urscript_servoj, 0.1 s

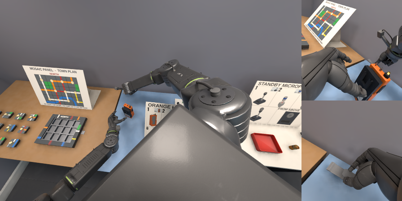R joints 58 38 -99 68 -153 55 -56, 593 -302 57, 17 14 -97, 59 -81 -1, 8, tips 13 24 104, 13 51 105, 6 38 52, -9 34 48, -18 34 44. L joints 36 16 -94 83 134 41 -9, 453 -125 104, 24 -86 -45, -97 -24 -4, 50, tips 13 3 105, 13 -82 106, 5 -37 63, -9 -34 56, -18 -33 50. Torso joints 882. Base. Head -45 57. Camera 103 -52 738, 38 -39 -84, -71 -70 0
servoj([1.0155, 0.6598, -1.7193, 1.1955, -2.6751, 0.9516, -0.9777]) # right
rq_move(229) # right
set_thumb([0.013, 0.024, 0.104]) # right
set_index([0.013, 0.051, 0.105]) # right
set_middle([0.006, 0.038, 0.052]) # right
set_ring([-0.009, 0.034, 0.048]) # right
set_little([-0.018, 0.034, 0.044]) # right
servoj([0.6282, 0.2760, -1.6380, 1.4425, 2.3336, 0.7198, -0.1564]) # left
rq_move(97) # left
set_thumb([0.013, 0.003, 0.105]) # left
set_index([0.013, -0.082, 0.106]) # left
set_middle([0.005, -0.037, 0.063]) # left
set_ring([-0.009, -0.034, 0.056]) # left
set_little([-0.018, -0.033, 0.050]) # left
set_torso([0.882])
set_base([0.000, 0.000, 0.0000])
set_head([-0.7912, 0.9954])

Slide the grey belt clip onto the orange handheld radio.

servoj([1.0059, 0.6866, -1.6420, 1.3331, -2.6280, 1.1456, -0.7636]) # right
rq_move(255) # right
set_thumb([0.015, 0.039, 0.100]) # right
set_index([0.015, 0.036, 0.100]) # right
set_ring([-0.008, 0.033, 0.049]) # right
servoj([0.8357, 0.3792, -1.6758, 1.4747, 2.3998, 0.4592, -0.2520]) # left
rq_move(143) # left
set_thumb([0.013, -0.008, 0.105]) # left
set_index([0.013, -0.074, 0.105]) # left
set_middle([0.005, -0.037, 0.062]) # left
set_ring([-0.009, -0.034, 0.055]) # left
set_base([0.000, 0.000, 0.0003])
set_head([-0.7884, 0.9945])
